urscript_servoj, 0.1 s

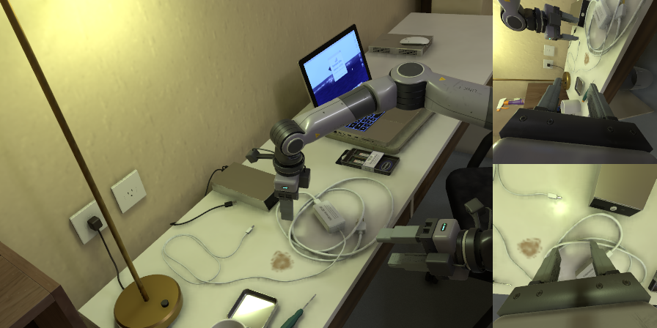R joints 101 55 -107 71 -90 82 39, 530 -460 78, 7 -14 -99, -40 -91 10, 57. L joints 97 -8 -105 108 -162 71 13, 391 -194 155, 72 -60 -34, -28 21 -94, 50. Torso joints 240. Camera 616 358 780, -1 -83 -56, -98 13 -18
servoj([1.7630, 0.9667, -1.8749, 1.2464, -1.5733, 1.4336, 0.6842]) # right
rq_move(101) # right
servoj([1.6963, -0.1476, -1.8304, 1.8859, -2.8289, 1.2385, 0.2276]) # left
rq_move(119) # left
set_torso([0.240])

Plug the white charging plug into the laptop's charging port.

servoj([1.7481, 0.9389, -1.8679, 1.1980, -1.5889, 1.4022, 0.5118]) # right
